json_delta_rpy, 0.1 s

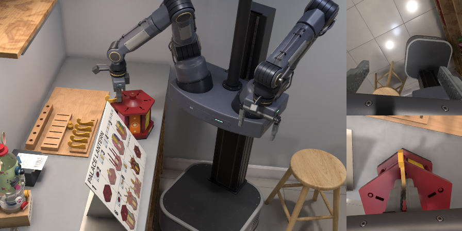R 358 -326 169, 0 0 -100, -69 -73 0, 5. L 344 285 310, 0 0 -100, 0 -100 0, 110. Base. Camera 1508 696 1292, -66 -43 -62, -58 82 5

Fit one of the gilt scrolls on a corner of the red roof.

{"right": {"position": {"x": 0.3, "y": 0.1, "z": -1.4}, "grip": 0.00}}
